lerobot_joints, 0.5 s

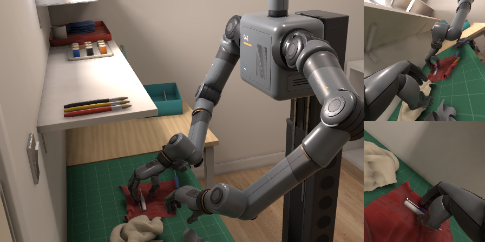R joints 22 19 -65 82 -25 -61 85, 550 -6 812, 24 -3 -97, 97 -4 24, 26, tips 16 26 123, 25 68 124, 6 68 124, -14 68 121. L joints 21 77 -70 97 5 31 44, 472 235 881, 19 -39 -90, -43 79 -44, 40, tips 17 -19 124, 26 -75 125, 6 -75 125, -15 -75 121. Torso joints 757. Base. Camera 732 1206 1581, -25 -89 -38, -95 29 -6
{"right_j1.pos": 21.9, "right_j2.pos": 19.0, "right_j3.pos": -64.6, "right_j4.pos": 81.6, "right_j5.pos": -24.8, "right_j6.pos": -61.3, "right_j7.pos": 85.4, "right_grip.pos": 27, "right_thumb_x.pos": 16.4, "right_thumb_y.pos": 26.0, "right_thumb_z.pos": 123.3, "right_index_x.pos": 25.5, "right_index_y.pos": 68.2, "right_index_z.pos": 124.1, "right_middle_x.pos": 5.6, "right_middle_y.pos": 67.9, "right_middle_z.pos": 124.4, "right_ring_x.pos": -14.5, "right_ring_y.pos": 68.0, "right_ring_z.pos": 120.9, "left_j1.pos": 21.1, "left_j2.pos": 77.4, "left_j3.pos": -70.0, "left_j4.pos": 96.5, "left_j5.pos": 4.9, "left_j6.pos": 30.7, "left_j7.pos": 44.4, "left_grip.pos": 42, "left_thumb_x.pos": 17.0, "left_thumb_y.pos": -18.5, "left_thumb_z.pos": 123.8, "left_index_x.pos": 26.1, "left_index_y.pos": -75.2, "left_index_z.pos": 124.6, "left_middle_x.pos": 5.6, "left_middle_y.pos": -75.2, "left_middle_z.pos": 124.8, "left_ring_x.pos": -15.1, "left_ring_y.pos": -75.3, "left_ring_z.pos": 120.9, "t1.pos": 756.9, "forward.pos": 0.0, "left.pos": 0.0, "turn_left.pos": 0.0}

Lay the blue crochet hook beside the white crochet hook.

{"right_j1.pos": 21.6, "right_j2.pos": 20.2, "right_j3.pos": -62.9, "right_j4.pos": 87.0, "right_j5.pos": -19.9, "right_j6.pos": -64.6, "right_j7.pos": 80.1, "right_grip.pos": 27, "right_thumb_x.pos": 16.4, "right_thumb_y.pos": 25.8, "right_thumb_z.pos": 123.3, "right_index_x.pos": 25.3, "right_index_y.pos": 68.4, "right_index_z.pos": 124.1, "right_middle_x.pos": 5.6, "right_middle_y.pos": 68.0, "right_middle_z.pos": 124.4, "right_ring_x.pos": -14.4, "right_ring_y.pos": 68.1, "right_ring_z.pos": 120.8, "left_j1.pos": 21.2, "left_j2.pos": 77.4, "left_j3.pos": -70.0, "left_j4.pos": 96.5, "left_j5.pos": 4.9, "left_j6.pos": 30.7, "left_j7.pos": 44.4, "left_grip.pos": 42, "left_thumb_x.pos": 17.3, "left_thumb_y.pos": -18.7, "left_thumb_z.pos": 123.8, "left_index_x.pos": 26.6, "left_index_y.pos": -75.4, "left_index_z.pos": 124.5, "left_middle_x.pos": 5.6, "left_middle_y.pos": -75.2, "left_middle_z.pos": 124.8, "left_ring_x.pos": -14.9, "left_ring_y.pos": -75.4, "left_ring_z.pos": 120.8, "t1.pos": 756.9, "forward.pos": 0.0, "left.pos": 0.0, "turn_left.pos": 0.0}
